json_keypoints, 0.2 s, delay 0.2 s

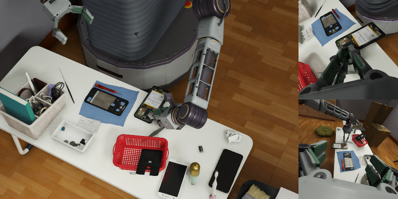R 491 55 263, 21 86 -47, 96 -26 -6, 112. L 551 397 33, -15 -68 -72, -97 22 0, 15. Camera 1414 900 1558, -49 -30 -82, -48 87 -3
{"right": {"points": [466.5, -48.2, 319.4, 428.0, 72.2, 266.9, 555.0, 37.4, 259.5]}, "left": {"points": [569.8, 478.2, 119.6, 534.4, 401.1, 33.0, 568.3, 393.2, 33.1]}}

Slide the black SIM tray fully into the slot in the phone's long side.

{"right": {"points": [466.4, -48.1, 319.3, 427.9, 72.4, 266.8, 555.0, 37.5, 259.6]}, "left": {"points": [565.6, 481.5, 117.3, 537.5, 399.4, 32.9, 569.3, 394.8, 32.9]}}
